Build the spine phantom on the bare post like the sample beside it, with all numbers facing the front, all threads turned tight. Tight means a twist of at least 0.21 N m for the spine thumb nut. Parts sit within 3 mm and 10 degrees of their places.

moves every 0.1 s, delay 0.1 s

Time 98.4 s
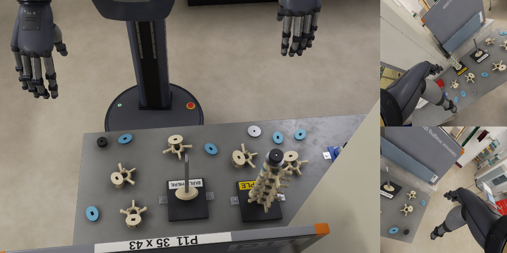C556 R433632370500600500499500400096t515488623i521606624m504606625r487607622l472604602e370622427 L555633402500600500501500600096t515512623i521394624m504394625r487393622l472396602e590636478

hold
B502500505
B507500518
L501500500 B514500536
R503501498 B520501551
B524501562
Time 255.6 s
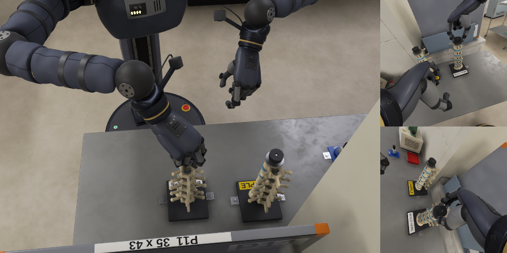C556 R499669341500600500581500442022t514528624i524565625m506564625r490541562l479539556e405631382 L523674388459591493484500599031t516485608i516421608m506456574r490460566l479461559e595645474

R500499500500523500500t506530488i498485495m500485493r500500497l500500498
R500500500500529500500t508534486i497483494m499482492l500500498
R499500499500531501500t510538483i497482493m499479490r500501497l500500498
R499500499500531501500l500501498e518486503
R498500498500531500500t513538483i497485494m498478489
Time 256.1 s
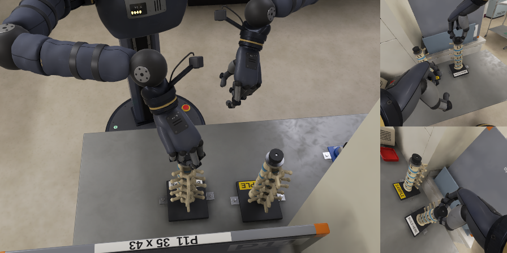C556 R500668342500600500549500413021t508528623i524562624m508566626r490541558l479540552e410625383 L524674389459591493484500599031t516485608i516421608m506456574r490460566l479461559e595645474

R497499498500531500500m497477489r499501499
R496499499500529500500t517538483l500501499
R496499499500519501500e515491504
Rt518537483i497485494m502479490r500501499e507495502
hold
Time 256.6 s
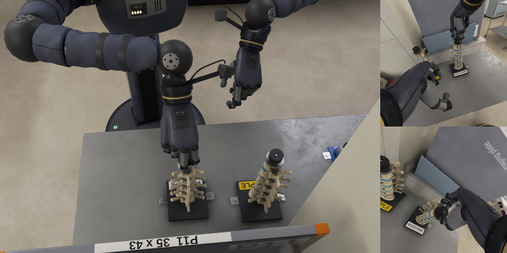C556 R500669342500600500509500400019t508529623i524562624m502564625r490542556l478542551e418622384 L524674389459591493484500599031t516485608i516421608m506456574r490460566l479461559e595645474

hold
R498499499500513500500
R499499499500525500500t516537482i494483493
R499499499500531500500
R499499500500531500500t519538482e530497507
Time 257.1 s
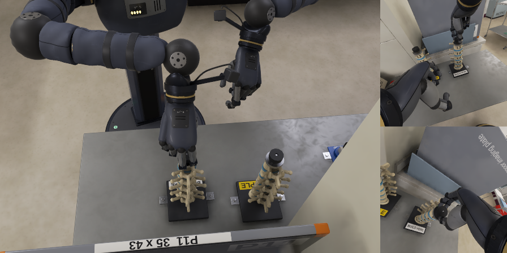C556 R499668341500600500486500401020t509528623i524563624m508563625r490543556l478542551e425622385 L523674388459591493484500599031t516485608i516421608m506456574r490460566l479461559e595645474

R501500500501531500500
R501500500501531500500
R501500501500531500500t523538481m497481490
R502499501500529500500
R505499498500518499500t511534485i499484494m498489494
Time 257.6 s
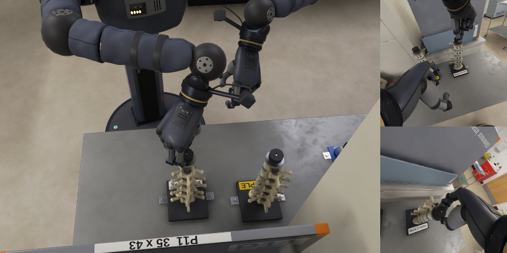C556 R498669342500600500440500420014t507531622i523563624m507557623r490543556l478542551e437622388 L523674389459591493484500599031t516485608i516421608m506456574r490460566l479461559e595645474

R507499497
hold
hold
R506499498501510500500t515533485i496480493m500485494
R505499497501519500500
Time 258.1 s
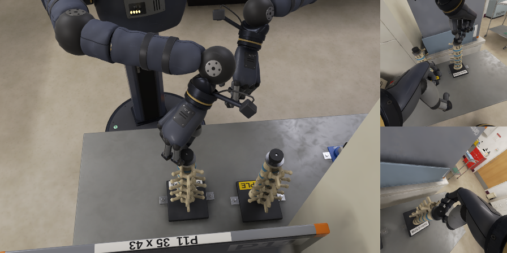C556 R498669342500600500427500431009t503535621i524562624m505556622r490543556l478542551e444625391 L523674389459591493484500599031t516485608i516421608m506456574r490460566l479461559e595645474

R506499497500523499500
R505500497500522499500t516528488i497480493m503490495
R505500498500513499500t517522492i498483494m503491496
R505500498t517516496i498486496m502493497r500501500
R505500497501500499500t516508499i497489497m500494498
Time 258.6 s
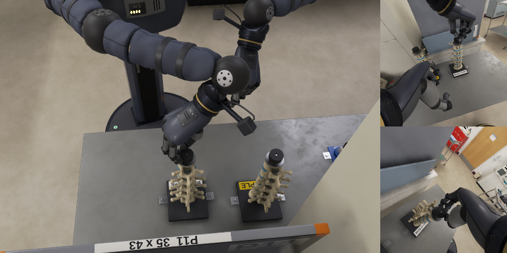C556 R498668342500600499409499459000t500542619i526561625m505554624r490543556l478542551e455628396 L523674389459591493484501599031t516485608i516421608m506456574r490460566l479461559e595645474

Rt516503501i496492498m501497499
Rt512502501i497493498m501498499
R503501498500500500500t512497502i498498499m501503500r500499502l500499501e501496503
R501501499t511486503i500507499m501514501r500499503l501498505
R501501499t509478504i500514500m500516501r500498508l501498508
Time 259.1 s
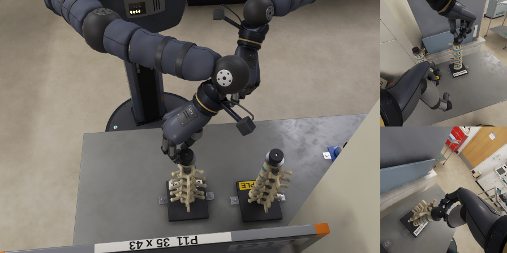C556 R498668342499600499409499460005t502539620i525562626m506556624r490543557l478541551e454626395 L523674389459591493484500599031t516485608i516421608m506456574r490460566l479461559e595645474

Rt508478503i500515500m500519501r500499505
Rt512481502i499509500
Rt508492501r500500502l500500502
R499500501t504499501 L499499500
Rr500500502
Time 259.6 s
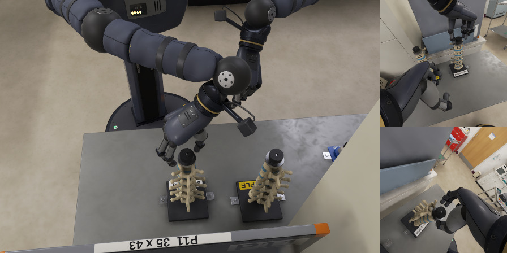C556 R498668342500600499409499459049t515513624i524577625m506577625r490541564l479539559e454626395 L524674388459591493484500599031t516485608i516421608m506456574r490460566l479461559e595645474

R499500500r500499501
R500499499t500499500i500502500m500502500r500499501
R501493500r500499501
R500487502499499500500 L500500501
R496486506499498500500e487483500
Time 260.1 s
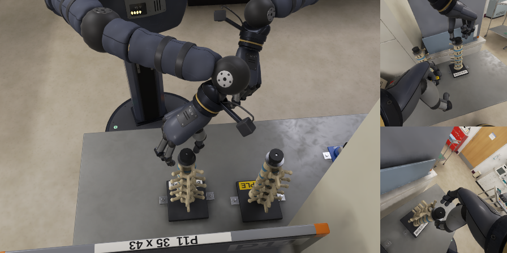C556 R498667342500600500409500459049t515514625i524579625m506579625r490540566l479539560e454625396 L523674388459591493484500599031t516485608i516421608m506456574r490460566l479461559e595645474

R491489511499495499500
R486492513498489499500
R481496514498483498500e452474489
R477498516498478498500e444473492
R473499520498475497500e439479493
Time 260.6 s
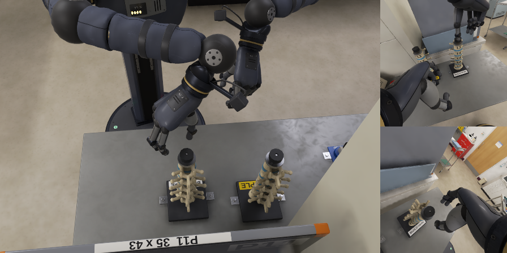C556 R492662348502600496418499442050t515514625i524579625m506580625r490540566l479539560e432612391 L523674388459591493484500599031t516485608i516421608m506456574r490460566l479461559e595645474

R470498526497473496500
R467496530497472496500
R465494532498472497500
R466493532499473497500
R471494527499477497500
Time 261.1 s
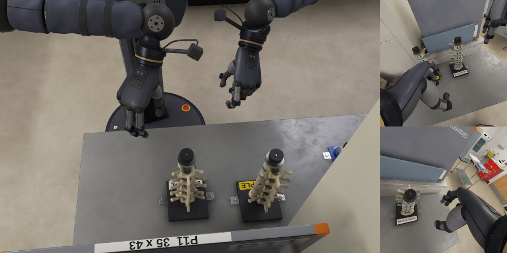C556 R475660362512599494456499410050t515514625i524579625m506580625r490540566l479539560e396608391 L523674388459591493484500599031t516485608i516421608m506456574r490460566l479461559e595646474

R477496519500482497500e454504510
R484498511500488498500
R490499506500492499500
hold
hold
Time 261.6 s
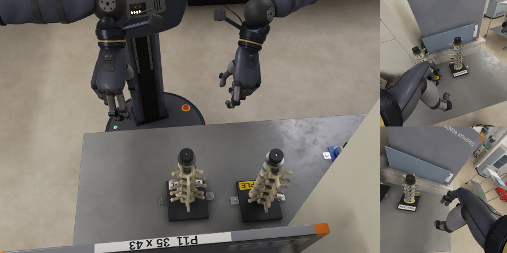C556 R466658369517598496480499402050t515514625i524579625m506580625r490540566l479539560e381610395 L523674389459591493484500599031t516485608i516421608m506456574r490460566l479461559e595645474

hold
hold
hold
hold
hold
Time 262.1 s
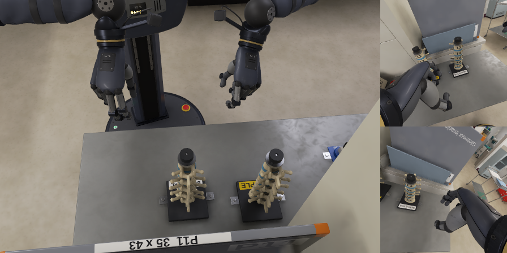C556 R466659370517598496481500402050t515514625i524579625m506580625r490540566l479539560e381610395 L523674388459591493484500599031t516485608i516421608m506456574r490460566l479461559e595645474

hold
hold
hold
hold
hold
